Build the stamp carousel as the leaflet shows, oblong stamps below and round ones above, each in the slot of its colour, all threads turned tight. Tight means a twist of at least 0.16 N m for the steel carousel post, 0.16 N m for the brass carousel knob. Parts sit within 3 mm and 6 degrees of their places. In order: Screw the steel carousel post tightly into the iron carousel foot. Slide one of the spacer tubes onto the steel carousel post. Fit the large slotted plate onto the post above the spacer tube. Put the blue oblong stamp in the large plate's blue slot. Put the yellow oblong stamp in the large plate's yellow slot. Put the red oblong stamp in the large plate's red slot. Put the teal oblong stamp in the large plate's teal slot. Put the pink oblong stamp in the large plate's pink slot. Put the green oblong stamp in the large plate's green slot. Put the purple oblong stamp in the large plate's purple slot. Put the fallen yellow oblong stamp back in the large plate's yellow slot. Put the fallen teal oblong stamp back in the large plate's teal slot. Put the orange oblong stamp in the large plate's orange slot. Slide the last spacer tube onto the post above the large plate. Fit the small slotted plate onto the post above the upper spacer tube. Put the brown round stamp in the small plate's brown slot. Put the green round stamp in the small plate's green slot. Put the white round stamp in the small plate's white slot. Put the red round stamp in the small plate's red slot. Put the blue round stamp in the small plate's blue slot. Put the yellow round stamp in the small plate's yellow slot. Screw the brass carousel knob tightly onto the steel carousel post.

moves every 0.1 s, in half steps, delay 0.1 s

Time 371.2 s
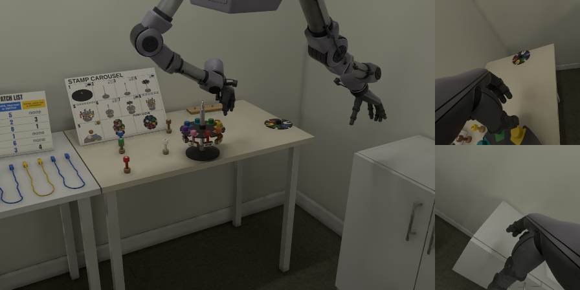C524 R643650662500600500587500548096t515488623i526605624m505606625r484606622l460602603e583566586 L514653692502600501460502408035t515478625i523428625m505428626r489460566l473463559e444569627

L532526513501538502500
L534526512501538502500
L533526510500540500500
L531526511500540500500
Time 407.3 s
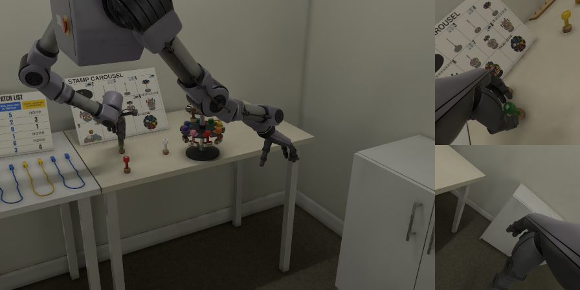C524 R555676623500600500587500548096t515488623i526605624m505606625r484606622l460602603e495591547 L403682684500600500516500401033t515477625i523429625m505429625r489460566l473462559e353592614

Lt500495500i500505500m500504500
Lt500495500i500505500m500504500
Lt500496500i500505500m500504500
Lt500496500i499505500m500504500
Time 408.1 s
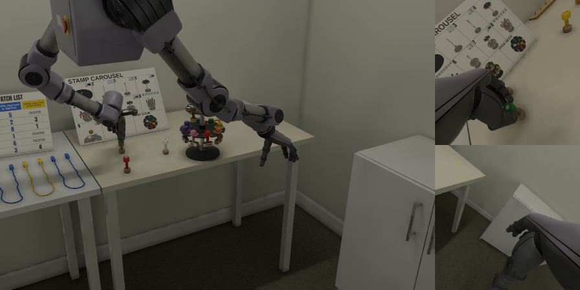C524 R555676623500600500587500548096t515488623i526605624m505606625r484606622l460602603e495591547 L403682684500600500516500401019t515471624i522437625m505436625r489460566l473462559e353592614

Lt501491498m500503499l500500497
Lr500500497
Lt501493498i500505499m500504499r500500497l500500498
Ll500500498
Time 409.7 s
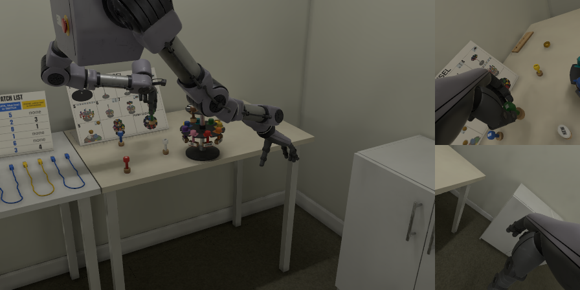C524 R555676623500600500587500548096t515488623i526605624m505606625r484606622l460602603e495591547 L437654698500600500497500400018t515469624i522437625m505435625r488458558l472461553e365595629

L595454534502514499500
L600460531502514499500
L604464529500514500500
L609468525500516500500
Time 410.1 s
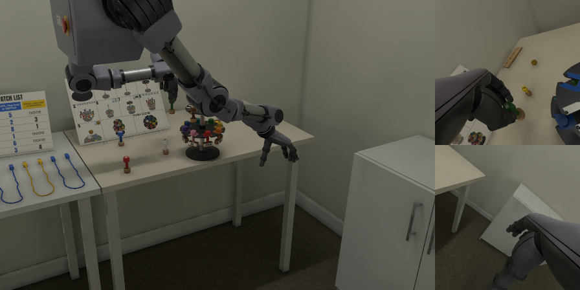C524 R555676623500600500587500548096t515488623i526605624m505606625r484606622l460602603e495591547 L458644705500600500486500401018t515469624i522437625m505435625r488458558l472461553e384602633

L609472518500516500500
L610480505502516499500
L609488492502514499500
L609498478500514500500
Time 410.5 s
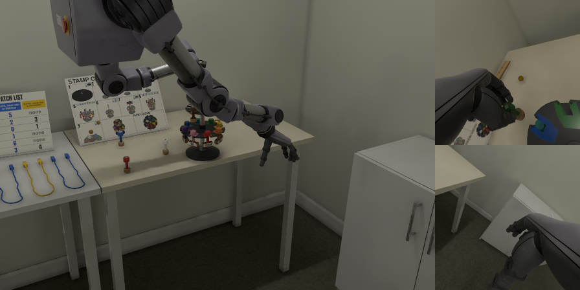C524 R555675623500600500587500548096t515488623i526605624m505606625r484606622l460602603e495591547 L482639708500600500475500403018t515469624i522438625m505435625r488458558l472461553e410605634

L604504466500516500500
L582508464502512499500
L559508467502508499500
L532506480500506500500
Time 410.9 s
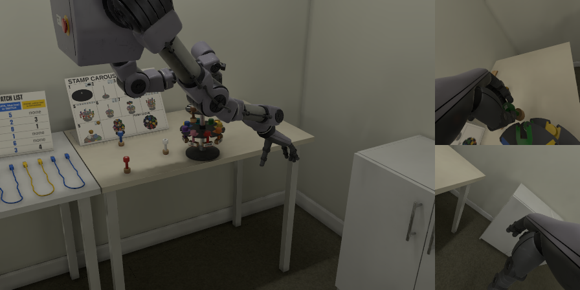C524 R555676623500600500587500548096t515488623i526605624m505606625r484606622l460602603e495591547 L502640701500600500466500406017t515469624i522439625m505435625r488458558l472461553e430604627

hold
hold
hold
L490502488503500501500
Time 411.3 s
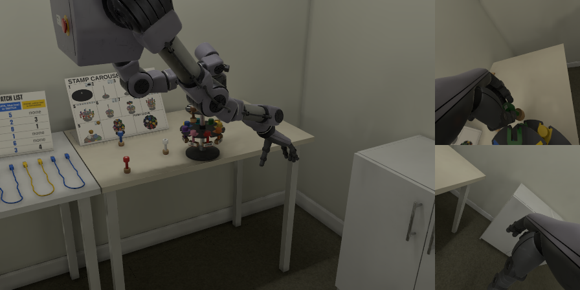C524 R555676623500600500587500548096t515488623i526605624m505606625r484606622l460602603e495591547 L504641700500600500464500407017t515469624i522439625m505435625r488458558l472461553e433604625

L478504476
L473506470503500501500
L478504476t502495499i500501500m500503499
L482504479
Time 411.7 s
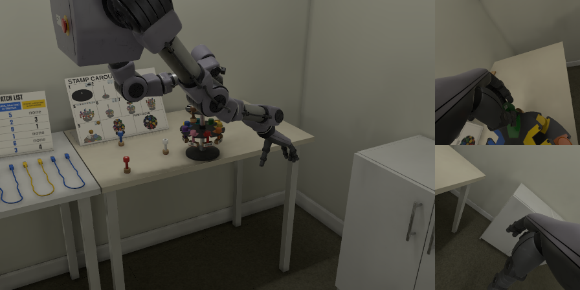C524 R555676623500600500587500549096t515488623i526605624m505606625r484606622l460602603e495591547 L500641695499600502464502407017t515469624i522439625m505435625r488458558l472461553e429606622

L481506481
L487508487
L495510496t499497499
L500506500t500499500i500501500m500501500
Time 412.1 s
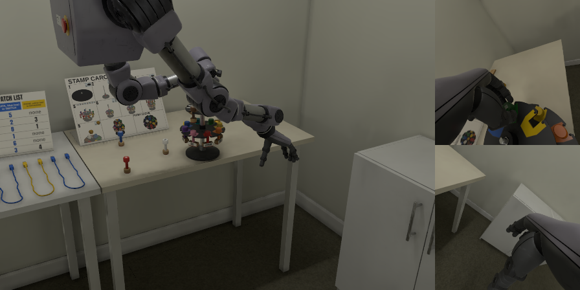C524 R555676623500600500587500548096t515488623i526605624m505606625r484606622l460602603e495591547 L497643692499600502464502407017t516469624i522438625m505435625r488458558l472461553e425608618

L500504500t500501500i500499500m500499500
hold
Lt500501500i500498500m500499500
Lt500501500m500499500
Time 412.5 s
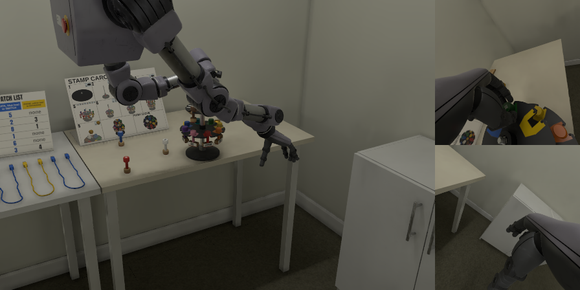C524 R555676623500600500587500548096t515488623i526605624m505606625r484606622l460602603e495591547 L497643692499600502464502407019t516470624i522437625m505434625r488458558l472461553e425608618

Lt500503500i500497500m500497500
Lt500506500i501493500m500494500r500501502l500501502
Lt499506500m500495500r500501505l500501504
Lt499505500m500498500r500501505l500501504
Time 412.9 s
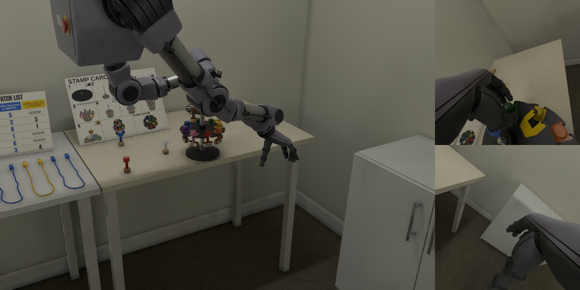C524 R555676623500600500587500548096t515488623i526605624m505606625r484606622l460602603e495591547 L497643692499600502464502407028t516474624i522432625m505430625r488459559l473461554e425608618

Li500498500r500501505l500501504
hold
Lr500500502
Ll500500501
Lr500500501
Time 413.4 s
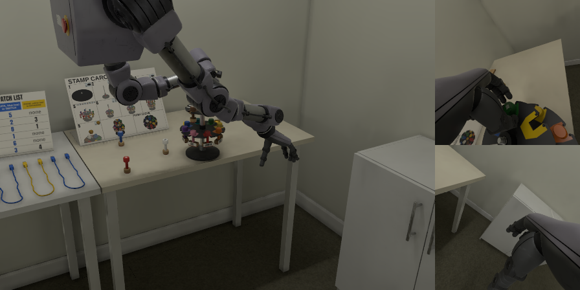C524 R555676623500600500587500548096t515488623i526605624m505606625r484606622l460602603e495591547 L497643692499600502464502407033t515477624i523429625m505429625r489460565l473462559e425608618

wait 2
L500476500
L496456500
L474456507
L446474516
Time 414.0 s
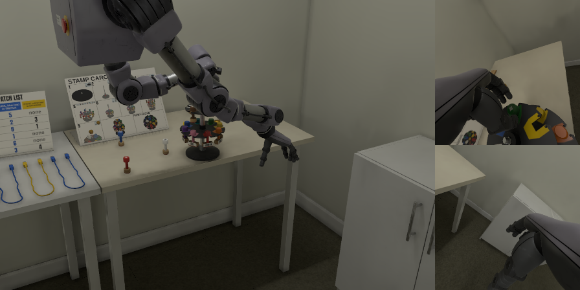C524 R555676623500600500587500548096t515488623i526605624m505606625r484606622l460602603e495591547 L497639692499600502464502407033t515477624i523429625m505429625r489460566l473462559e425608619

L419494521498500501500
L407510522
L403522508
L404530488
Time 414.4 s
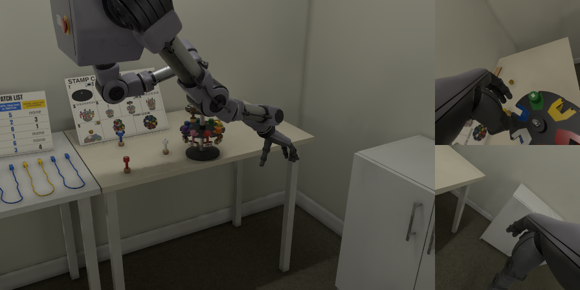C524 R555676623500600500587500549096t515488623i526605624m505606625r484606622l460602603e495591547 L484636695499600502464501407033t515477624i523429625m505429625r489460566l473462559e409608625

L414538462
L427546449499500498500
L438562454
L441576471
